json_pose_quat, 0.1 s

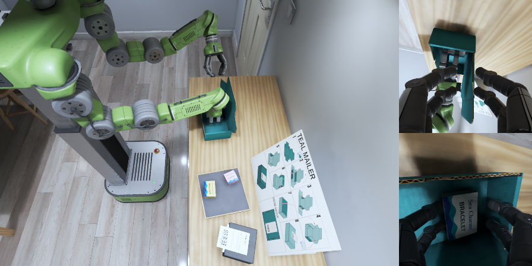R 557 29 890, -3 38 -93, -9 92 38, 68, tips 18 -42 147, 18 42 146, -18 42 146, -18 -42 146. L 579 174 1031, 16 -68 -71, 96 27 -5, 28, tips 18 22 146, 18 -22 146, -18 -22 146, -18 22 147. Base. Camera 475 -674 1867, 1 51 -86, 100 -2 -1
{"right": {"position": [0.557, 0.029, 0.890], "rotation": [0.006, 0.047, -0.980, -0.192], "gripper": 0.068, "thumb": [0.018, -0.042, 0.147], "index": [0.018, 0.042, 0.146], "middle": [-0.018, 0.042, 0.146], "ring": [-0.018, -0.042, 0.146]}, "left": {"position": [0.579, 0.174, 1.031], "rotation": [0.288, 0.551, 0.743, -0.247], "gripper": 0.028, "thumb": [0.018, 0.022, 0.146], "index": [0.018, -0.022, 0.146], "middle": [-0.018, -0.022, 0.146], "ring": [-0.018, 0.022, 0.147]}, "base": [0.000, 0.000, 0.000]}

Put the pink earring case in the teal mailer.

{"right": {"position": [0.555, 0.039, 0.894], "rotation": [0.012, 0.046, -0.963, -0.266], "gripper": 0.069, "thumb": [0.018, -0.043, 0.147], "index": [0.018, 0.043, 0.146], "ring": [-0.018, -0.043, 0.146]}, "left": {"position": [0.579, 0.173, 1.031], "gripper": 0.029, "thumb": [0.018, 0.023, 0.147]}}
